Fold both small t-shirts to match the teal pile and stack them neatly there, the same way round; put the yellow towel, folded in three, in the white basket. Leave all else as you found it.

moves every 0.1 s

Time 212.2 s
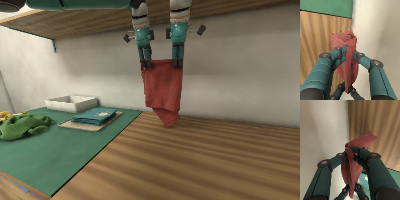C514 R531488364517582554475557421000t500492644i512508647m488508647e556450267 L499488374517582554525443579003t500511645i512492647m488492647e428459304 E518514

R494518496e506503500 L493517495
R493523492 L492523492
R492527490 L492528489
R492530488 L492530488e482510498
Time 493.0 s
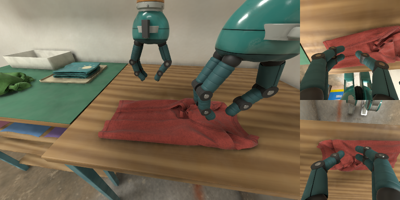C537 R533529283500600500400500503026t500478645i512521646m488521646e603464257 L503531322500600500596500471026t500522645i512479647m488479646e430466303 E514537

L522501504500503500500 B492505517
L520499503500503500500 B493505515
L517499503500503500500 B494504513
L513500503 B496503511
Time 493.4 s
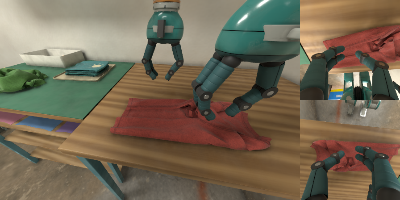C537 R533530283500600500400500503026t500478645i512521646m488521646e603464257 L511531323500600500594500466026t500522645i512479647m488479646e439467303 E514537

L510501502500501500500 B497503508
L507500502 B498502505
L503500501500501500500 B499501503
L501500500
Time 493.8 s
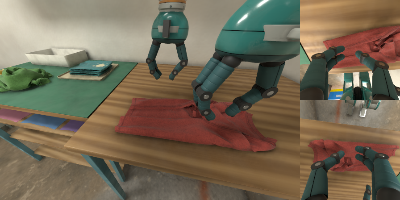C537 R533530283500600500400500503026t500478645i512521646m488521646e603464257 L513531323500600500594500465026t500522645i512479647m488479646e441467303 E514537

hold
hold
hold
hold
L500500500 E489499
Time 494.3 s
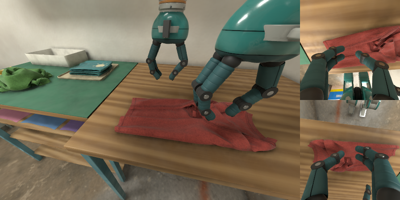C537 R533530283500600500400500503026t500478645i512521646m488521646e602464257 L513531323500600500594500465026t500522645i512479647m488479646e441467303 E514537

E465496
E441494
E432493
E446495
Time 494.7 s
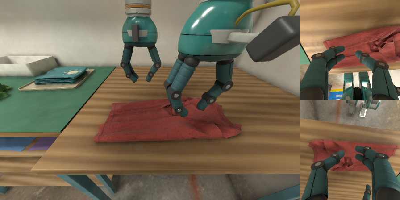C536 R519530288500600500402500480026t500478645i512521646m488521646e593464279 L491531324500600500599500487026t500522645i512479647m488479646e426468287 E501536

hold
hold
hold
hold
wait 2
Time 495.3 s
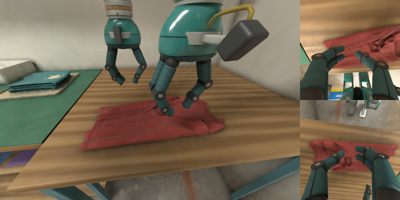C536 R515530289500600500404500473026t500478645i512521646m488521646e589464286 L484531323500600500600500495026t500522645i512479646m488479646e421468282 E497536

R495500500t500498500i500503500m500503500 L497500499t500502500i500498500m500498500
R489500500500501500500t500497500 L494500499500499500500t500503500i500497500m500497500
R483501500500502500500 L490501499500498500500
R478501499500503500500 L487501498500498500500
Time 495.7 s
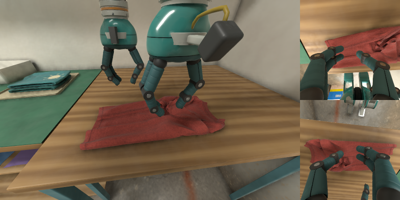C536 R509530289500600500403500475031t500475645i512523646m488523646e585465287 L481532322500600500600500496031t500525645i512477647m488477646e419468281 E497536

R472502499500503500500 L484502497500497500500
R468503499500503500500 L483503497500496500500
R467504499500504500500 L482504497500496500500
R467504499501504500500 L483505497500497500500
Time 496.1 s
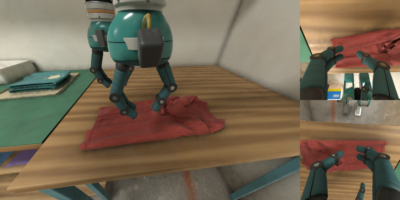C536 R496532289500600500402500480032t500475645i512524646m488524646e572467290 L474533321500600500600500502032t500525645i512476647m488476646e413468279 E497536

R467505499501504500500 L483505497500497500500
R468506499500504500500 L483505497500497500500
R469507499500503500500 L484506497500497500500
R469507498500502500500 L484507497500497500500
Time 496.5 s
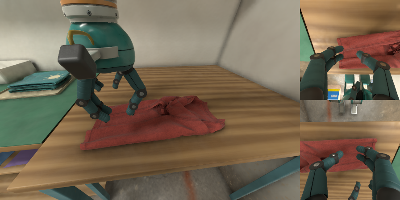C536 R482534288501600500401501485032t500475645i512524646m488524646e558469290 L467536320500600500600500506032t500525645i512476647m488476646e407469276 E497536

R469509498e469503497 L485509498500498500500
R469511498500501501500 L485510498500498500500
R470513498501502501500 L485512497500498500500
R471514498 L486512498500498500500
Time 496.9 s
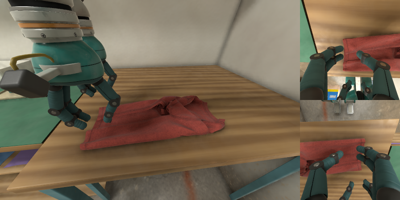C536 R469539288500600500401500487032t500475645i512524646m488524646e544472289 L460540319500600500600500509032t500525645i512476647m488476646e402471273 E497536

R474513499500501500500 L488512498500498500500
R478512499 L490511498
R484510499 L493508499500499500500
R488507499 L495506499
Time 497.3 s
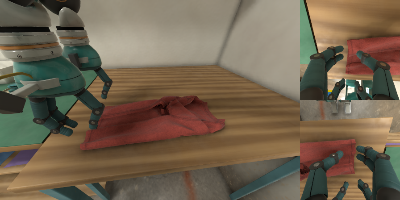C536 R460544287501600500401501488032t500475645i512524646m488524646e535475286 L456544318500600500599500511032t500525645i512476647m488476646e399473271 E497536

R494504500501501501500
L499501500
R501500500500500500500
hold
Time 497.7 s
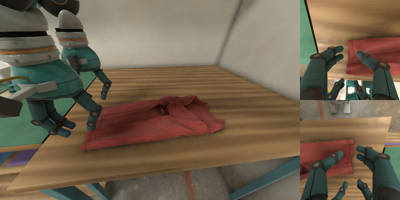C536 R459545287500600500401500489032t500475645i512524646m488524646e533476285 L456545318500600500599500511032t500525645i512476647m488476646e398473271 E497536

hold
R499502500500500499500 L500502500500500499500
R498505500 L499505499
R498508500501500497500 L498509498500500497500
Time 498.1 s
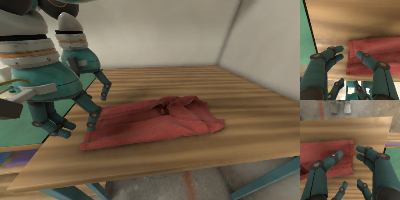C536 R459546287501600500401501489032t500475645i512524646m488524646e532476284 L456546318501600500599499511032t500525645i512476647m488476646e398474271 E497536

R498511500501500496500 L498511498501500496500
R497514500501500496500 L498514498501500496500
R497516499500500495500 L498516498501500495500
R498516499500500495500 L499517498500500495500
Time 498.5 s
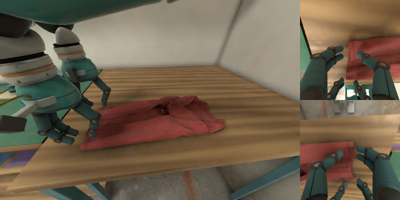C536 R458552287509600500401509489032t500475645i512524646m488524646e527479282 L455552317508600501599491511032t500525645i512476647m488476646e395477268 E497536

R499516500501500496500 L499516499500500495500
R499515500 L500515500
R500513500500500499500 L500513500
R500510500 L500509500
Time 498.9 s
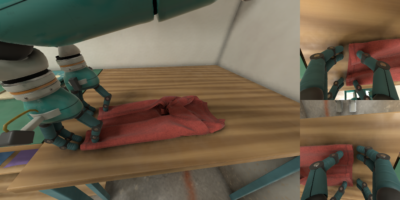C536 R458558287512599501401512489031t500475645i512523646m488523646e523482279 L455558317512599501599488511032t500525645i512476646m488476646e395481267 E497536

R500506500 L500506500
R501505500 L500505500
R501505501i500502501m500502501 L500505500500500500500
Li500499501m500499501
Ri500503502m500503502
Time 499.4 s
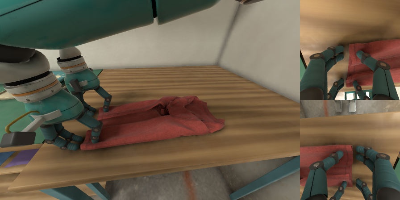C536 R457559287511599501401511489030t500475645i512522645m488522645e523483279 L455559317511599502599489511031t500525645i512477646m488477646e395482267 E497536

Rt500502500i500501502m500501502 Lt500497500i500500501m500500501
R502505501t500504500i500498501m500498501 L501504500500500499500t500495500i500503501m500503501
R504505501500500497500t500504500i500497501m500497501 L502504500500500498500t500495500
R505505501501500496500t500504500i500497501m500497501 L504504501500500497500t500495500i500504501m500504501
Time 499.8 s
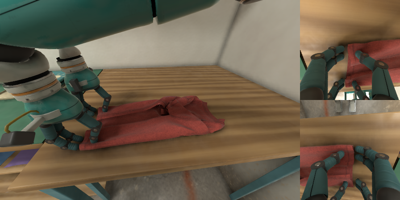C536 R458559287512599501401512489025t500478645i512520646m488520646e523483279 L455559317512599502599488511025t500521646i512479646m488479646e395482267 E497536

R506505501501500496500t500505500i500497501m500497501 L505504500500500496500t500495500i500504500m500504500
R507505502500500496500i500497501m500497501 L505504500500500496500t500495500i500504500m500504500
R507505502500500495500t500505500i500497501m500497501 L504504500500500496500t500495500i500504501m500504501
R506505502501500495500t500505500i500497501m500497501 L504504500500500496500t500495500
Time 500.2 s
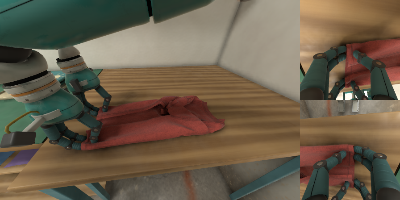C536 R459558287516599502402516489016t500483645i512516646m488516645e522483279 L456559317517599502598483511014t500515645i512484646m488484646e394482266 E497536

R505505501501500494500t500504500i500497501m500497501 L504504500500500495500t500495500i500503501m500503501
R506504502t500505500i500497501m500497501 L504504500500500496500t500495500i500504501m500504501
R506504502t500505500i500498501m500498501e499498500 L504504500t500495500i500504501m500504501
R506504502t500505500i500498501m500498501 L505504500t500495500i500504501m500504501
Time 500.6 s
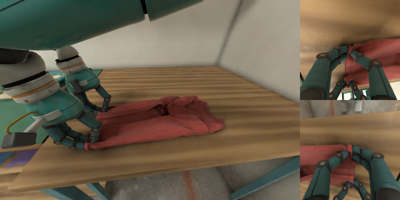C536 R460559287520598502403520489007t500488645i512512646m488512646e520482278 L458559318520598503597480511004t500510646i512489646m488488646e393483265 E497536

R505504501t500505500i500497501m500497501 L505503500t500495500i500504500m500504500
R504504501t500505500 Lt500494500i500505500m500505500
Rt500505500i500497501m500497501 Lt500494500i500505500m500505500
R503504501t500506500i500496501m500496501 Lt500499499i500505500m500505500
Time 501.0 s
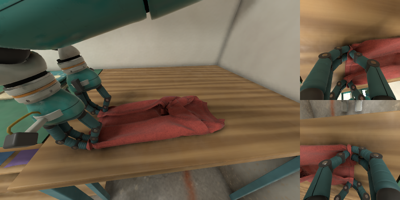C536 R461558287520598502403520489002t500491646i512510646m488510646e521481278 L458558318521598503597479511000t500507647i512491648m488491647e394483266 E497536

Rt500501499 Li500507499m500507499
Ri500495500m500495500 Li500508499m500507499
Ri500494500m500494500 Li500507499m500507499
Ri500494500m500494500 Lt500494498i500504498m500504498
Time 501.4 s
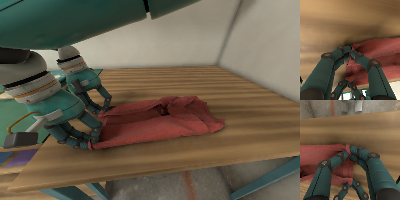C536 R461558287520598502403520489000t500489646i512506647m488506647e521481278 L458559318521598503597479511000t500510647i512495648m488495648e394483266 E497536

Ri500494500m500494500 Lt500483492i500511494m500511494
Rt500511496i500494497m500494497 Lt500473485i500519489m500518489
Rt500521490i500487493m500486493 Lt500471482i500522487m500521488
Rt500530483i500480488m500480488 Li500522488
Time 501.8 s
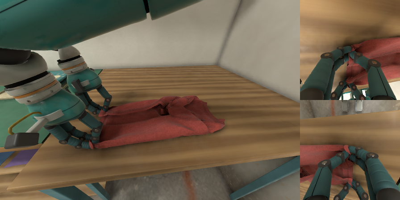C536 R461559287520598502403521489000t500490646i512503646m488503646e521482278 L459559318521598503597479511000t500506645i512496646m488496646e394483266 E497536

Rt500529482i500480488m500479488
Rt500528483
Rm500480489
R501501500500500501500 L500501499500500501500
R503498500499500503500 L501498499499500503500
R504495501499500506500 L503494500499500506500
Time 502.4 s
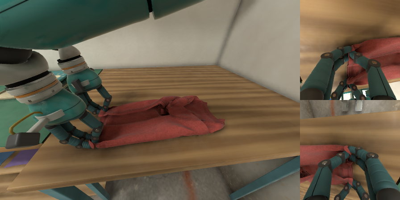C536 R462558287519598502402519489000t500491645i512502646m488503646e523481279 L459558317519598502597481511000t500506645i512496646m488497646e394483266 E497536

R506491501499500508500 L506491501499500508500t500474484
R507488501499500510500 L507487501499500510500
R508486500498500511500 L507485501498500511500
R509485500498500509500 L508486501498500509500
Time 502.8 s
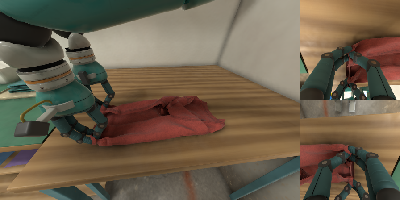C536 R464553288505600501401505488000t500491645i512502646m488503646e534479285 L461553318505600501599494512000t500505644i512496646m488497646e400479271 E497536

R509486501499500505500 L509486501499500506500
R508486501499500502500 L508486501
R508486501 L508486501
R508487502 L508488502
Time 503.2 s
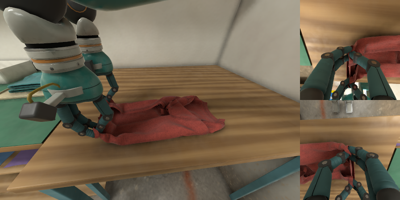C536 R468547288500600500401500488000t500491645i512502646m488503646e541477287 L464547318500600500599500512000t500505644i512496646m488497646e405475274 E497536

R508489502 L508489502
R506493501 L506492501
R504495501 L504495501
R502497501 L503498501
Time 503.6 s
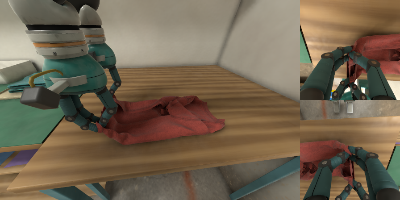C536 R470543289500600500401500488000t500491645i512502646m488503646e544474288 L467543319500600500599500512000t500505644i512496646m488497646e406473275 E497536

R501499500
L500500500
hold
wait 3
R502497500 L502497500
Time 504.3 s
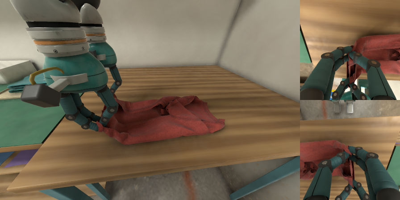C536 R471543289500600500401500488000t500491645i512502646m488503646e545474288 L467542319500600500599500512000t500505644i512496646m488497646e407473275 E497536

R505493501 L505493500
R509488502e509489503 L509488501
R512485502 L512486502
R515481502 L515482503
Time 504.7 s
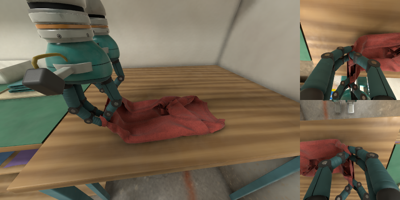C536 R474538289500600500401500488000t500491645i512502646m488503646e548470289 L471538319500600500599500511000t500505644i512496646m488497646e409471277 E497536

R517480503 L518479503
R519480504 L519479504
R520480504 L520480504
R520482504 L520482504
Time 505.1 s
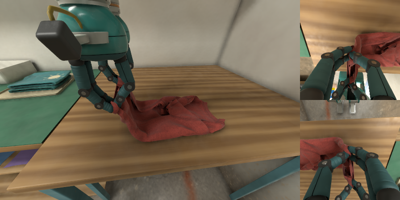C536 R482529291500600500401500488000t500491645i512502646m488503646e556466291 L479529321500600500599500512000t500505644i512496646m488497646e416467280 E497536

R520483504 L521483504
R521484504 L521484504
R523485504 L523485504
R524486504 L523486505
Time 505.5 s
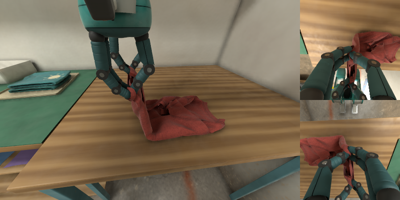C536 R491522293500600500401500488000t500491645i512502646m488503646e566462290 L488522322500600500599500512000t500505644i512496646m488497646e424464282 E497536

R524487504 L524487505
R524488505 L525487505
R524489505 L525488505
R523490504 L522490505
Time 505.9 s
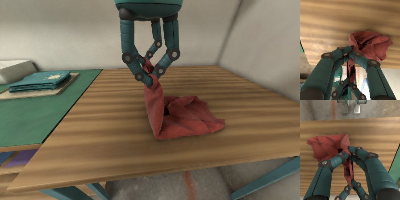C536 R502517295500600500401500488000t500491645i512502646m488503646e576459289 L498516325500600500599500512000t500505644i512496646m488497646e435461284 E497536

R520492504 L519493504
R515495503e514493496 L515495504
R510497502 L511496503
R505498501 L505498501
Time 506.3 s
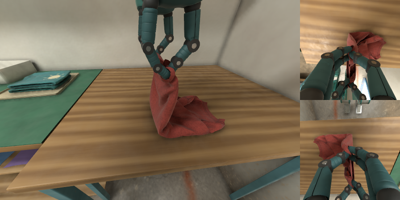C536 R508514296500600500401500488000t500491645i512502646m488503646e582456287 L505514326500600500599500512000t500505644i512496646m488497646e443459284 E497536

hold
hold
hold
hold
R499500500 L499500500 B501500499
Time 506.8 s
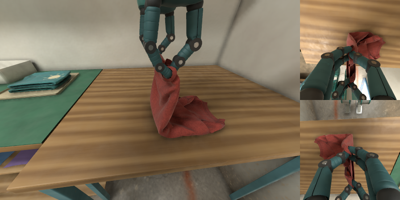C536 R509514296500600500401500488000t500491645i512502646m488503646e583456287 L505514326500600500599500512000t500505644i512496646m488497646e443459284 E497536

R496500499 L496500499 B501499497
R493500497500499500500 L492500497500499500500 B503497494
R491500496500498500500 L489501496500498500500 B504496491
R489500495500498500500 L487501495500497500500 B505496489
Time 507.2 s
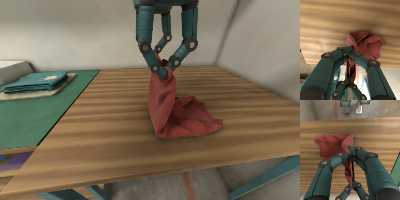C536 R506514295500600500401500487000t500491645i512502646m488503646e580456288 L502514325500600500599500513000t500505644i512496646m488497646e439459284 E497536

R486500494500498500500 L483501494500497500500 B506495487
R483500493500497500500 L480499492500497500500 B507494485
R482500492500496500500 L479499491500497500500 B508493482
R482500490500496501500 L477500489499496500500 B509492480
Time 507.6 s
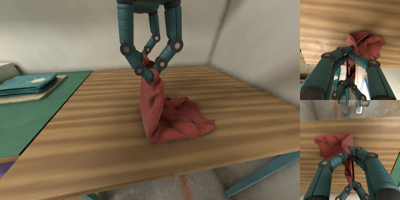C536 R499514292501600500402501483000t500491645i512502646m488503646e574457289 L494514322500600501598499517000t500505644i512496646m488497646e429459283 E497536

R480500489500496501500 L476501488499496500500 B509492479
R478500489500495500500 L474500488500496501500 B510491478
R477500487500495500500 L472500486500495500500 B510491477
R478500487500496500500 L472500486499495500500 B511491477
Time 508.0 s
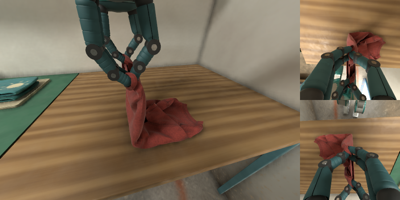C536 R490514287500600500403500476000t500491645i512502646m488503646e565457290 L483514316500600501597500524000t500505644i512496646m488497646e417459280 E497536

R478500486500496500500 L473501485499495500500 B511490477
R478500486500495500500 L473500484500495500500 B511490477
R479500486500495500500 L474500484500496500500 B510491477
R479500486500495500500 L475499484499496500500 B510491477
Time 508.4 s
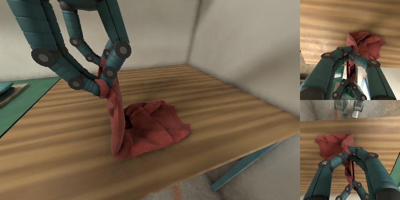C536 R481514281500600500405500469000t500491645i512502646m488503646e555457290 L471514310501600501595499531000t500505644i512496646m488497646e404459275 E497536

R480500486500496500500 L476500485499496500500 B509492478
R482500487500496501500 L478500486500496501500 B509492480
R484500488500496501500e483496497 L480501486500496501500e481495487 B509493482
R485500489500497500500 L482500487500496500500 B508493483
